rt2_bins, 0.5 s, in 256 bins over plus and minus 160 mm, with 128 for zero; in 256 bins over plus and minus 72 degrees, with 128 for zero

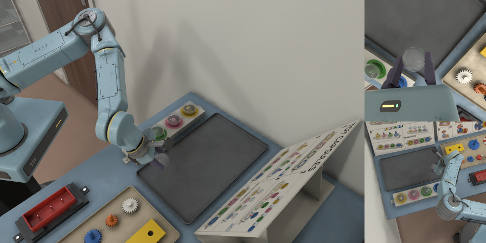R 615 -47 80, 52 8 -85, 16 -99 1, 45. Base. Camera 755 -503 742, -11 69 -71, 99 15 -1

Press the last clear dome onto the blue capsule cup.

0 63 183 127 128 128 139 127 128 128 128
